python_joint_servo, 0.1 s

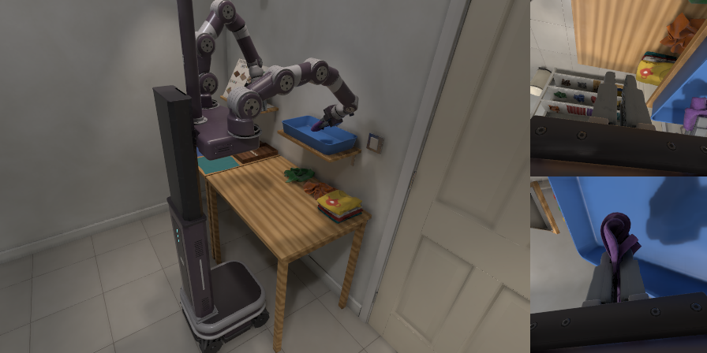R joints 3 64 6 61 -126 -66 -35, 588 -52 429, -1 74 -67, 1 -67 -74, 11. L joints 3 2 27 121 38 37 -125, 339 120 499, 0 -37 -93, 100 1 -1, 11. Torso joints 982. Base. Camera -447 -1107 951, 48 72 -50, 84 -54 2
right.servo_j([0.054, 1.121, 0.110, 1.068, -2.199, -1.150, -0.615])
right.gripper.move(0.011)
left.servo_j([0.052, 0.036, 0.474, 2.119, 0.668, 0.645, -2.179])
left.gripper.move(0.011)
torso.move(0.982)
base.move(0.000, 0.000, 0.000)

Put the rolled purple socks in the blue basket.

right.servo_j([0.035, 1.173, 0.134, 1.048, -2.180, -1.051, -0.629])
right.gripper.move(0.006)
